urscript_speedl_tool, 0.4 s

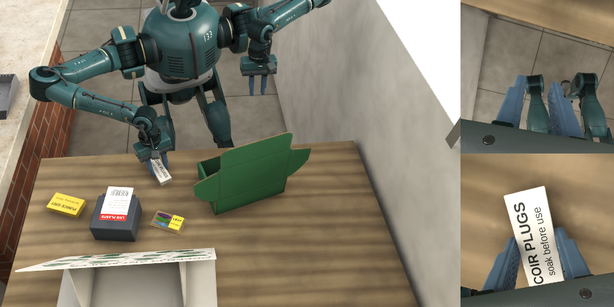R -216 1043 789, 9 99 -14, -85 0 -53, 40. L 107 875 989, 2 99 -16, -99 0 -13, 26. Base. Camera 1061, 2 77 63, 100 -2 0

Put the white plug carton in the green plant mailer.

speedl(in_tool([0.010, 0.000, -0.057, 0.00, 0.00, 0.00]), a=5) # right
rq_move(170) # right
speedl(in_tool([0.000, 0.000, 0.000, 0.00, 0.00, 0.00]), a=5) # left
rq_move(194) # left
set_base([0.000, 0.000, 0.000])
